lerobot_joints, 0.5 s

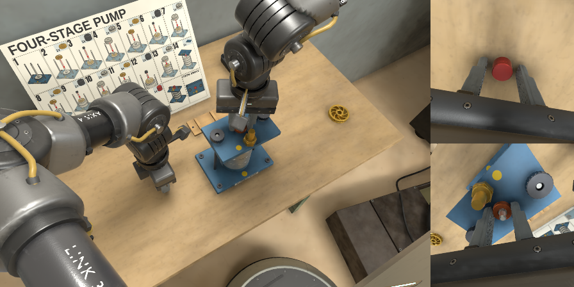R joints 110 -3 -118 97 -59 16 40, 479 0 178, 0 0 -100, 50 86 0, 27. L joints 90 20 -123 92 -57 -2 72, 520 191 16, 0 0 -100, -100 0 0, 44. Torso joints 784. Camera 200 243 739, 41 -27 -87, -50 -87 3
{"right_j1.pos": 110.2, "right_j2.pos": -3.2, "right_j3.pos": -117.7, "right_j4.pos": 97.2, "right_j5.pos": -59.1, "right_j6.pos": 16.4, "right_j7.pos": 40.1, "right_grip.pos": 24, "left_j1.pos": 89.8, "left_j2.pos": 20.2, "left_j3.pos": -123.4, "left_j4.pos": 92.3, "left_j5.pos": -56.6, "left_j6.pos": -1.6, "left_j7.pos": 71.9, "left_grip.pos": 40, "t1.pos": 784.1}

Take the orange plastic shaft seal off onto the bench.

{"right_j1.pos": 115.3, "right_j2.pos": -0.8, "right_j3.pos": -114.4, "right_j4.pos": 98.8, "right_j5.pos": -61.9, "right_j6.pos": 21.2, "right_j7.pos": 40.7, "right_grip.pos": 14, "left_j1.pos": 99.1, "left_j2.pos": 20.9, "left_j3.pos": -122.9, "left_j4.pos": 99.4, "left_j5.pos": -59.4, "left_j6.pos": 3.7, "left_j7.pos": 50.7, "left_grip.pos": 40, "t1.pos": 784.1}
